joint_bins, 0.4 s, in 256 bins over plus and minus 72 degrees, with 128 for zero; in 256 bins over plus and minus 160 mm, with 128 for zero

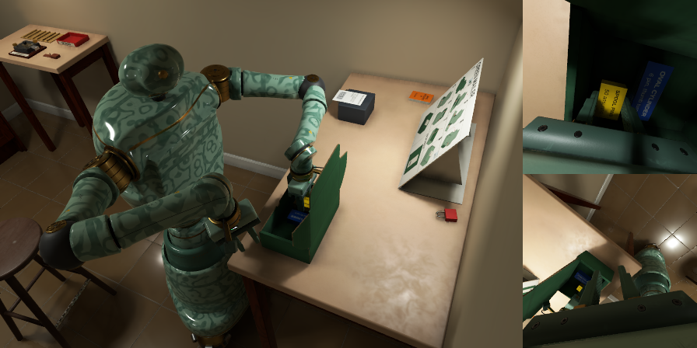R joints 128 49 -107 110 -96 89 -113, 479 -187 211, 12 22 -97, -56 -79 -24, 30. L joints 90 34 -91 108 113 -103 111, 456 122 30, 1 -1 -100, 8 -100 1, 39. Torso joints 293. Base. Camera 891 -592 983, -46 55 -69, 83 54 -12

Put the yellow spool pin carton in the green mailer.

128 128 128 128 128 128 128 70 126 128 128 128 126 129 127 87 128 128 128 128
